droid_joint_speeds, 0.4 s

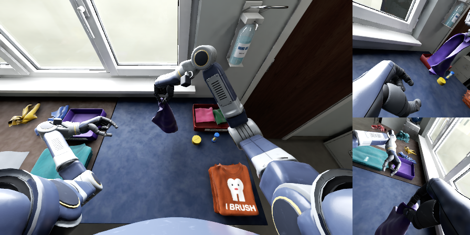R joints 6 57 -36 84 67 -92 -17, 476 59 358, -13 16 -98, 30 95 12, 0, tips 18 40 123, 17 55 124, 7 45 63, -10 43 56, -22 42 51. L joints 54 31 -9 61 72 -112 -24, 421 321 202, -27 -85 -46, -95 30 0, 19, tips 15 -23 124, 15 -71 126, 6 -43 74, -10 -40 66, -21 -39 60. Torso joints 662. Base. Head 0 54. Camera 107 1 754, 58 0 -81, 0 -100 0

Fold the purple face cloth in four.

[-0.07, 0.11, 0.03, -0.28, 0.27, -0.13, -0.53, 1.00, 0.000, 0.000, 0.000, 0.000, 0.000, 0.000, 0.000, 0.000, 0.000, 0.000, 0.000, 0.000, 0.000, 0.000, 0.000, 0.00, 0.00, 0.00, 0.00, 0.00, 0.00, 0.00, 0.80, 0.000, 0.000, 0.000, 0.000, 0.000, 0.000, 0.000, 0.000, 0.000, 0.000, 0.000, 0.000, 0.000, 0.000, 0.000, 0.000, 0.000, 0.000, 0.000, 0.00, 0.00]
